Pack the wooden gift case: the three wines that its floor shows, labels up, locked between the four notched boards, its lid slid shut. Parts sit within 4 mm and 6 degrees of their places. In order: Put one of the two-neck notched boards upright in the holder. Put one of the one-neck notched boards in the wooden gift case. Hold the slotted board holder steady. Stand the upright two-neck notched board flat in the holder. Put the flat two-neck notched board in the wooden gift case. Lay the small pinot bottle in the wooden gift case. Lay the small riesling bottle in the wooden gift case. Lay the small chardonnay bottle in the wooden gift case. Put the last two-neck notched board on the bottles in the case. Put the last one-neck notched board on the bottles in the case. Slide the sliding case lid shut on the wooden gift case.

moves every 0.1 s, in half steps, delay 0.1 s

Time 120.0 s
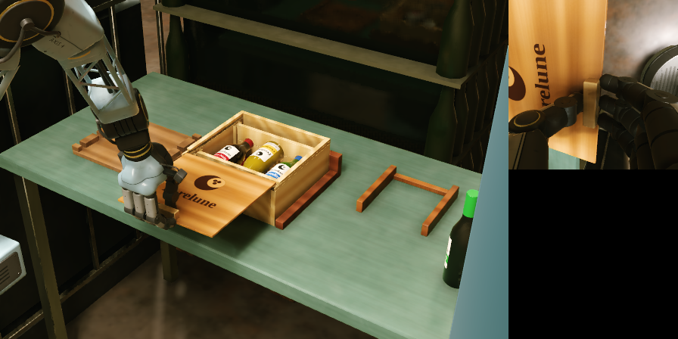C533 R450730567519596522447528420015t500479676i530516677m500517678r470517678e420576477

R491506507
R486502509
R489502506503500503500
R499504504503500508500
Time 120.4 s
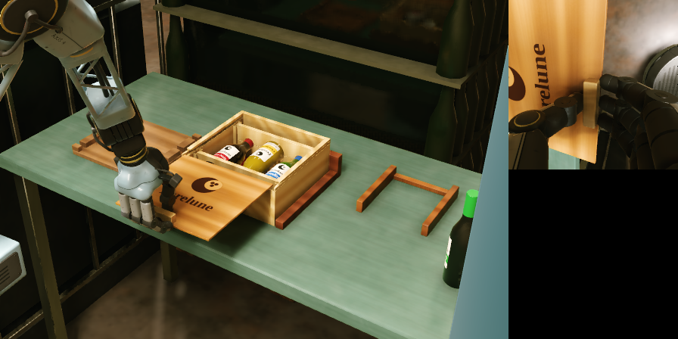C533 R448732568520595522447530421015t500479676i530516677m500517678r470517678e420576481

R509504504i500487495r500491497
R516502509501498503500
R518500520
R521498523
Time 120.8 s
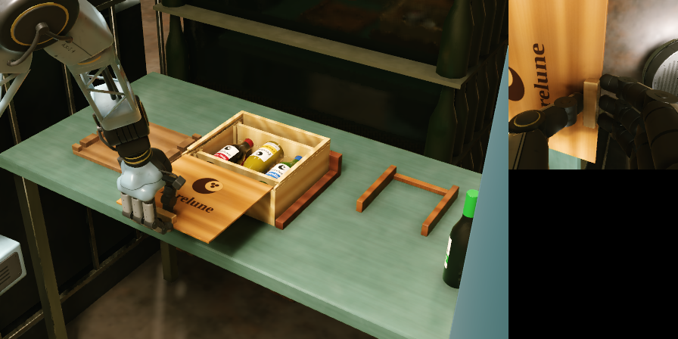C533 R449733570516596523446528421015t500479676i530516677m500517678r470517678e425579478

R514498519
hold
R499498502
hold
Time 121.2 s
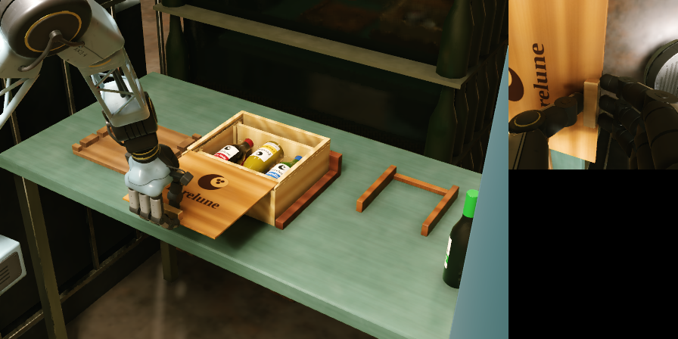C533 R451733573515596523446528421015t500479676i530516677m500517678r470517678e428581479

R501498503
R510498517
R521498534
R533500547e536528517
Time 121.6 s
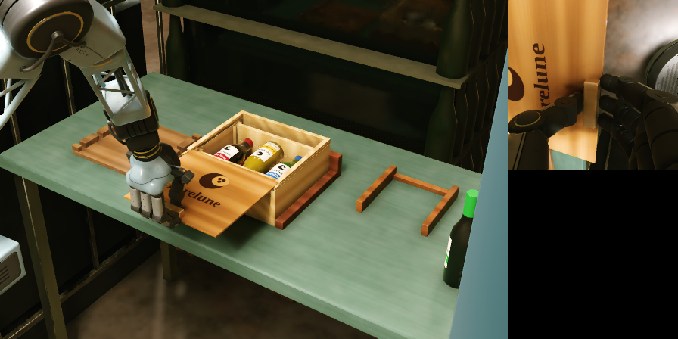C533 R453733575515596523446528421015t500479676i530516678m500517678r470517678e428582480

R539500559e545534522
R546498568
R551498576
R552498581
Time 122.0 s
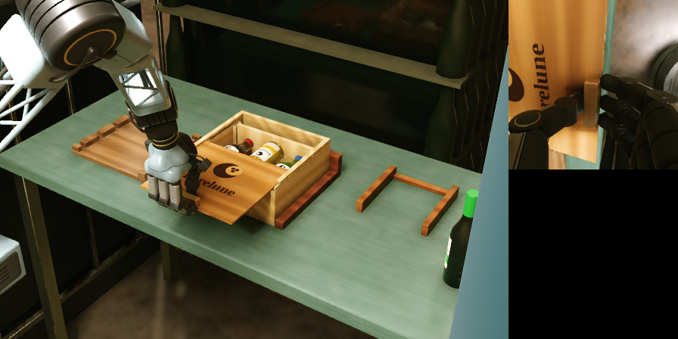C533 R460733585515596523445527421015t500479675i530516678m500517678r470517678e437588485

R554498582
R554500582
R554500582
R553498579
